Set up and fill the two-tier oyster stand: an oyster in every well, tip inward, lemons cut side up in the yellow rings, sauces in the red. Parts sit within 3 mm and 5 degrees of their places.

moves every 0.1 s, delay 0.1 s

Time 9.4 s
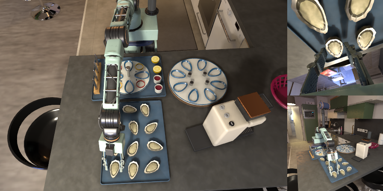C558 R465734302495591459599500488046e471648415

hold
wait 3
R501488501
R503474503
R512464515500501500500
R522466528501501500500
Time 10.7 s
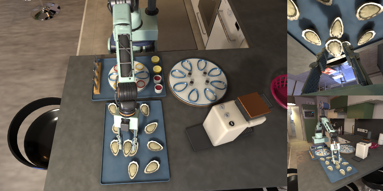C558 R482718323494591459599499485043e480612429

R542502553501502500500
R542501553501502500500
R542501553502502501500
R541502552502502501500
R542502553501502500500
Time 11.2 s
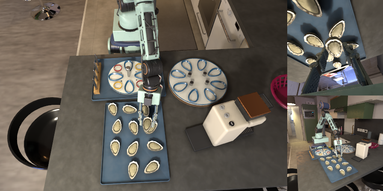C558 R505718352493591459598499482043e497596445

R542501553501503500500
R542501553e533490536
R541501552501502500500
R542501552501502500500
R541501552501502500500
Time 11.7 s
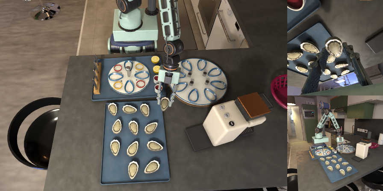C558 R527719380491591460597499478043e514589465

R542501553501502500500
R542501552500502500500
R542501552500502500500e520500536
R542501553501502500500e518502534
R542501553501502500500
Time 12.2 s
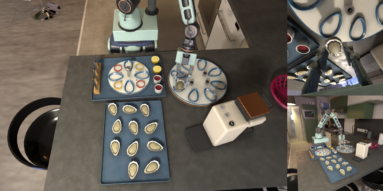C558 R549719409490591460597499474043e525588485

R542501552501502500500
R541501552501502500500
R541501551
R540502551500502500500
R537504548
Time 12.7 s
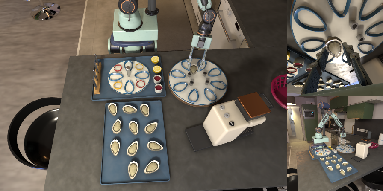C558 R569719434488591461596500470043e532590500

R534507543501501500500
R523512530501501500500e515513515
R514515517
R506510507
hold
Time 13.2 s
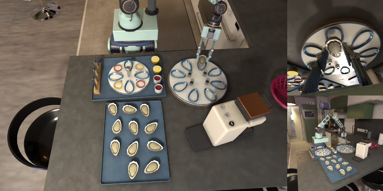C558 R587724456486591461595500468043e540597509

R499500499
hold
hold
R500504497
R500508495
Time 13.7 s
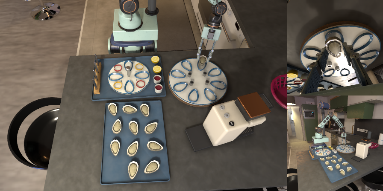C558 R587725456487591462595500468043e541597509

R500510496
R500509498
R500506500
hold
R500500500
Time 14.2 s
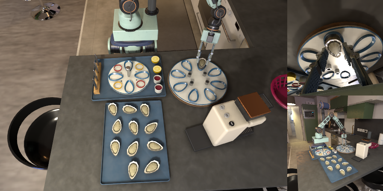C558 R587729455487591462595500468043e543600508

hold
R500500500500500500512
hold
hold
hold
hold
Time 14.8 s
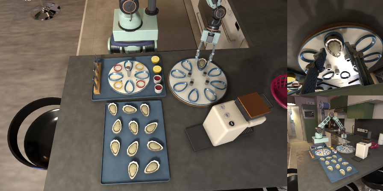C558 R587729455487591462595500468055e543600508

hold
R500488499
R498477495501502499504
R492474483504511498500
R485480470507521497500
R479489465508528496500
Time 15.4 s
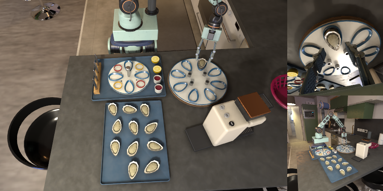C558 R586722452486592464592499462059e539596505

R474497467509531494500
R471501470508532492500e491497471
R470502472507532492500e489497474
R471502472506532491500e487496475
R472501471505532490500
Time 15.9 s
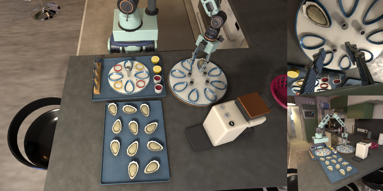C558 R573719436483598486562499421059e534593488

R473501466504532490500
R475501462503532490500
R476502457501531489500
R476502451499531489500
R476501446498531490500e489506473
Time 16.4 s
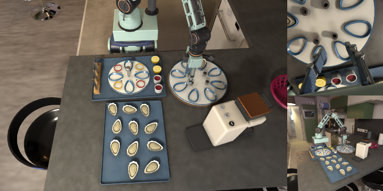C558 R558720416501600500500500400059e526592474

R476501442498530490500e491509473
R476501441497527491500
R475501439495526492500
R475501439495525493500
R475501440494524494500
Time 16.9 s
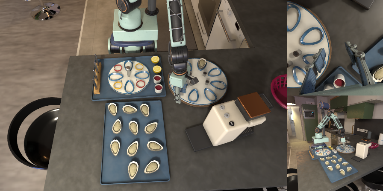C558 R545721385516598491448501415059e520597458

R473501441494523494500
R471500442494522495500e494517477
R469500442493521496500e496520477
R470501443493520496500e495521478
R467501444493520497500
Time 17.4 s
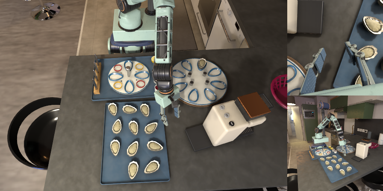C558 R529722353518595474417500444059e516606445

R465501445493520497500
R464501447493519498500
R461500448493519498500
R460500450492519499500
R458500452492519500500
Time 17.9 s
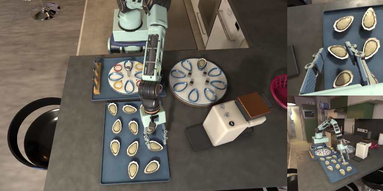C558 R512722326511591459403500474059e512620432

R461501456493517500500
R464501462494515500500
R471500471495512500500
R480500480496508501500
R490500490497504501500
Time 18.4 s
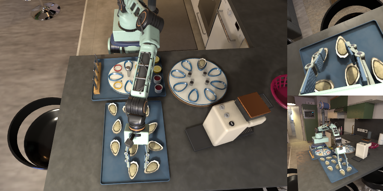C558 R490723303497586448400500506059e505637422

R497500496
hold
hold
R500509506500502500500e509502501
R499518510500503500500
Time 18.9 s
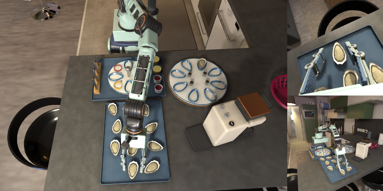C558 R486723299494584446401500512059e504640421

R499523508500502500500
R499521503
R499514500
R500507500
hold
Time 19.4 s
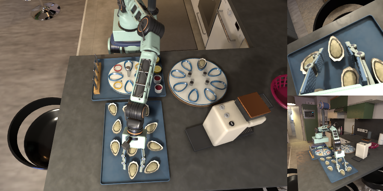C558 R486733302492584446401500514059e507643421

R500500500
R500500499500500500480
R500500500
hold
hold
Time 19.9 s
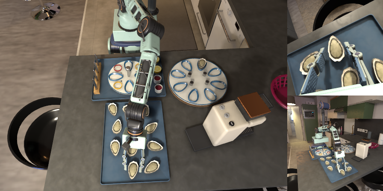C558 R486733302492584446401500514047e507643421

hold
hold
R500487500
R503473503500501500500
R513464514500503500500
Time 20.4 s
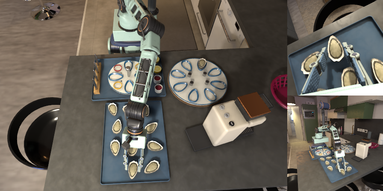C558 R486729302492584446401500515043e507642421

R525464527500506500500
R535475539501509501500
R543487547501511501500e554481540
R546496550501511500500e556490544
R545498551501511500500
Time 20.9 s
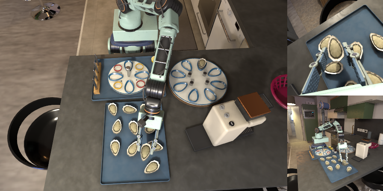C558 R503716320485584447404501528043e525627436

R545499552501511500500
R546500552501512500500
R545500552501512501500
R545500552501511501500
R545500553501511500500e532516551
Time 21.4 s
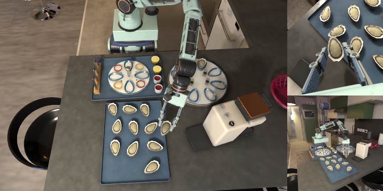C558 R527716348475584452412501547043e549626462

R545500552501511500500
R546500553501511501500
R545499552501511501500
R546499553500510500500
R545499552500510500500e511516539
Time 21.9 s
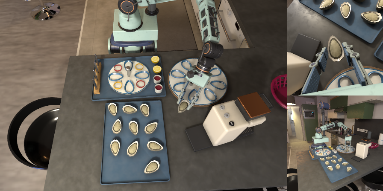C558 R551715375466584458423500563043e563634488

R545499553501510500500e508516536
R544500552501510500500e506515527
R545500552501510500500e504514524
R545499552501510501500
R545499552501510500500
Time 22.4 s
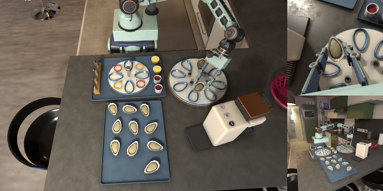C558 R575714403459584464435501576043e566642506

R545500552501510500500
R544501551501510500500
R542503549501509500500
R538510544501508500500e503517494
R532518537501507500500
